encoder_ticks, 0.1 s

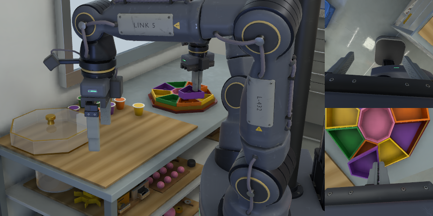R joints 34 10 -36 103 -2 51 -16, 197 -568 79, 0 1 -100, -79 -61 0, 2. L joints -23 6 -6 96 -19 84 20, 386 199 265, 0 0 -100, 0 -100 0, 110. Torso joints 508. Base. Camera 202 1103 705, 6 -92 -39, -100 -7 2
2436,2158,1635,3218,2029,2629,1865,2,1785,2116,1976,3141,1837,3008,2272,110,508,0,0,2048

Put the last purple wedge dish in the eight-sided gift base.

2527,2227,1605,3112,2128,2669,1863,0,1785,2116,1976,3140,1836,3009,2272,110,508,0,0,2048
